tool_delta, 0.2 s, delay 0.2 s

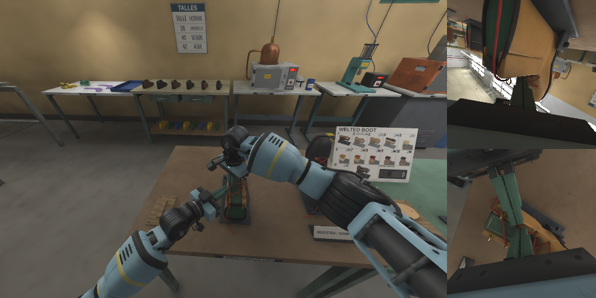R 33 461 389, -1 100 1, -66 -1 75, 2. L 6 465 363, 73 9 67, -67 -1 74, 1. Base. Camera 615, 0 60 80, 100 0 0

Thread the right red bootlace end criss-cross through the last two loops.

R501500500500500500510 L500501498500500500502 B500500500
